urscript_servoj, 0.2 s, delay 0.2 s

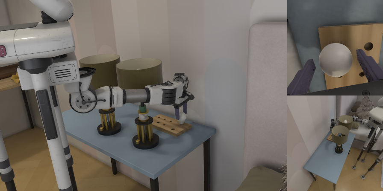R joints 2 81 -93 65 83 -83 -64, 791 324 87, 1 1 -100, -80 -59 -1, 76. Torso joints 675. Base. Camera 211 -1096 802, 23 91 -35, 96 -28 -8
servoj([0.0432, 1.4062, -1.6164, 1.1301, 1.4403, -1.4482, -1.1091])
rq_move(79)
set_torso([0.675])
set_base([0.000, 0.000, 0.0000])

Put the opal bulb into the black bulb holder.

servoj([0.0381, 1.3834, -1.6231, 1.1157, 1.4240, -1.4297, -1.1148])
rq_move(89)
